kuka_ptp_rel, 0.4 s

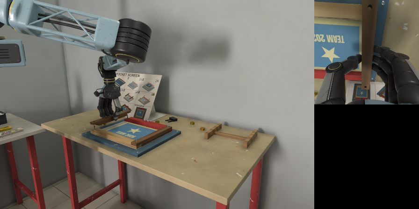R joints 36 102 71 119 70 -80 155, 540 192 76, -1 -1 -100, -36 93 -1, 24, tips 0 -23 175, 30 23 178, 0 23 178, -30 24 178. Torso joints 789. Camera 169 -948 433, 48 84 -25, 86 -50 -2

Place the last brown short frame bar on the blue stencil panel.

PTP_REL {A1 1.35, A2 1.19, A3 -0.08, A4 -0.85, A5 0.67, A6 2.04, A7 -1.71}
GRIP(8.6)
